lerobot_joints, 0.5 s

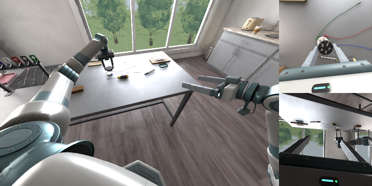R joints 43 33 -20 133 -110 73 14, 570 -66 1101, 47 80 -36, -83 54 12, 128. L joints 68 52 -47 67 56 -97 51, 719 601 935, 19 16 -97, 73 -69 3, 59. Torso joints 670. Camera 129 34 1396, 63 28 -72, 40 -92 0
{"right_j1.pos": 42.6, "right_j2.pos": 33.5, "right_j3.pos": -20.4, "right_j4.pos": 132.7, "right_j5.pos": -110.3, "right_j6.pos": 72.8, "right_j7.pos": 13.7, "right_grip.pos": 100, "left_j1.pos": 68.1, "left_j2.pos": 52.0, "left_j3.pos": -46.7, "left_j4.pos": 66.8, "left_j5.pos": 56.3, "left_j6.pos": -97.2, "left_j7.pos": 50.6, "left_grip.pos": 46, "t1.pos": 670.4}

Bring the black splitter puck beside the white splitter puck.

{"right_j1.pos": 42.6, "right_j2.pos": 33.5, "right_j3.pos": -20.3, "right_j4.pos": 132.8, "right_j5.pos": -110.2, "right_j6.pos": 72.8, "right_j7.pos": 13.8, "right_grip.pos": 100, "left_j1.pos": 74.2, "left_j2.pos": 46.0, "left_j3.pos": -48.1, "left_j4.pos": 46.9, "left_j5.pos": 50.4, "left_j6.pos": -94.8, "left_j7.pos": 49.4, "left_grip.pos": 38, "t1.pos": 670.4}
